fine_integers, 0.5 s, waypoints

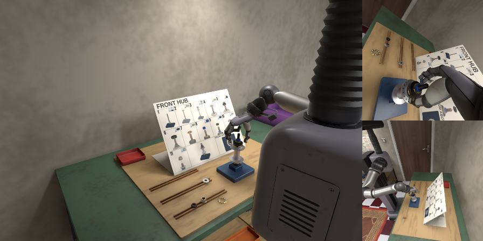R 396 -356 158, 0 0 -100, 77 64 0, 44, tips 12 11 105, 20 67 106, 5 68 105, -8 34 56. Base. Camera -14 343 549, 67 -65 -37, -70 -72 -1
39616,-35562,15798,-13262,-28436,-1,4413,1227,1080,10495,1999,6740,10569,543,6766,10515,-829,3388,5555,0,0,0

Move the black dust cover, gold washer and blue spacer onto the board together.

39621,-35527,14962,-13268,-28455,-4,3514,1227,1580,10495,1999,6240,10569,543,6266,10515,-828,3392,5525,9,-10,2
